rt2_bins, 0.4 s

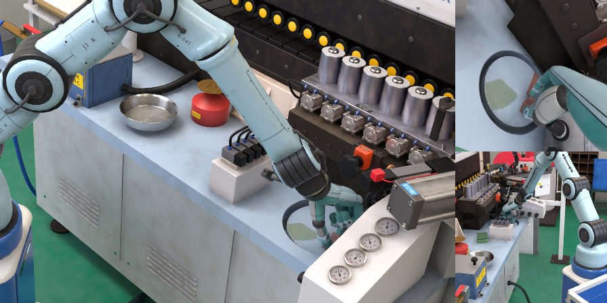R 1006 37 662, 21 -18 -96, 69 72 1, 11, tips 18 38 146, 18 82 148, 7 51 84, -12 49 75, -26 47 68. Camera 651 -1228 1686, 7 84 -54, 99 -2 10

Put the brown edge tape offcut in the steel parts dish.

0 126 126 128 126 125 128 238 128 129 128 128 127 128 128 128 128 128 128 128 128 128 128
